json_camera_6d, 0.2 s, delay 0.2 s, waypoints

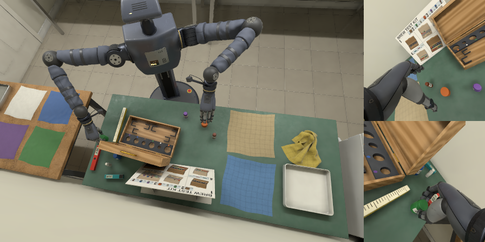R -516 105 1201, 10 36 93, 26 89 -37, 26, tips 15 25 124, 24 66 125, 7 66 125, -10 41 62, -21 40 56. L 122 -53 1013, 10 35 93, 17 -93 33, 96, tips 15 12 123, 21 -106 124, 4 -106 125, -13 -107 122, -28 -104 102. Base. Camera 1960, -10 -35 -93
{"right": {"position": [-0.516, 0.105, 1.201], "rotation": [0.961, -0.275, 0.006, 0.258, 0.893, -0.368], "gripper": 0.026, "thumb": [0.015, 0.025, 0.124], "index": [0.024, 0.066, 0.125], "middle": [0.007, 0.066, 0.125], "ring": [-0.010, 0.041, 0.062], "little": [-0.021, 0.040, 0.056]}, "left": {"position": [0.122, -0.053, 1.013], "rotation": [-0.980, -0.125, 0.154, 0.170, -0.928, 0.332], "gripper": 0.096, "thumb": [0.015, 0.012, 0.123], "index": [0.021, -0.106, 0.124], "middle": [0.004, -0.106, 0.125], "ring": [-0.013, -0.107, 0.122], "little": [-0.028, -0.104, 0.102]}, "base": [0.000, 0.000, 0.000]}

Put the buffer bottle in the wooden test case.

{"right": {"position": [-0.517, 0.097, 1.181], "rotation": [0.961, -0.275, 0.006, 0.258, 0.893, -0.369], "gripper": 0.012, "thumb": [0.016, 0.031, 0.123], "index": [0.024, 0.063, 0.124], "middle": [0.007, 0.064, 0.124], "ring": [-0.010, 0.041, 0.061], "little": [-0.021, 0.040, 0.056]}, "left": {"position": [0.122, -0.053, 1.013], "rotation": [-0.980, -0.125, 0.154, 0.170, -0.928, 0.332], "gripper": 0.096, "thumb": [0.015, 0.012, 0.123], "index": [0.021, -0.106, 0.124], "middle": [0.004, -0.106, 0.125], "ring": [-0.013, -0.107, 0.122], "little": [-0.028, -0.104, 0.102]}, "base": [0.000, 0.000, 0.001]}
